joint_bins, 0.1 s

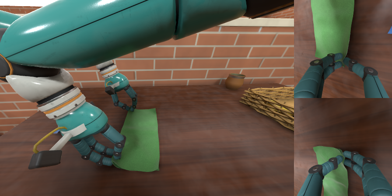R joints 95 1 -90 73 87 -94 4, 342 82 23, -1 -37 -93, 4 93 -37, 0, tips 0 -9 144, 12 9 146, -12 9 146. L joints 78 40 -75 71 99 -63 -52, 542 71 27, -1 -37 -93, 4 93 -37, 1, tips 0 9 144, 12 -9 146, -12 -9 146. Torso joints 479. Base. Head 0 29. Camera 199 0 260, 88 0 -48, 0 -100 0

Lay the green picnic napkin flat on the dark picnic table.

127 131 130 131 127 131 130 34 128 124 128 128 131 128 128 132 128 129 128 127 128 126 126 130 36 128 131 128 128 125 128 128 126 128 128 128 128 128 128 128
